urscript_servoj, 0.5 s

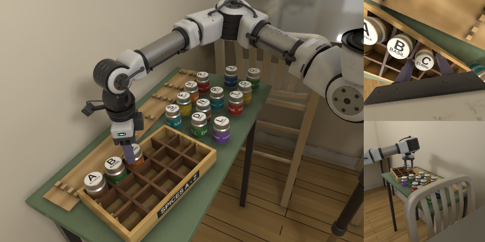R joints 25 102 -94 100 -79 84 39, 706 221 83, 0 0 -100, 58 -81 0, 58. Torso joints 587. Base. Camera 297 578 585, 44 -65 -62, -86 -51 -7
servoj([0.4291, 1.7754, -1.6427, 1.7444, -1.3820, 1.4692, 0.6747])
rq_move(120)
set_torso([0.587])
set_base([0.000, 0.000, 0.0000])

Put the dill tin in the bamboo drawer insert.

servoj([0.5505, 1.8342, -1.5580, 1.8378, -1.3154, 1.5157, 0.6351])
set_base([0.000, 0.000, -0.0001])
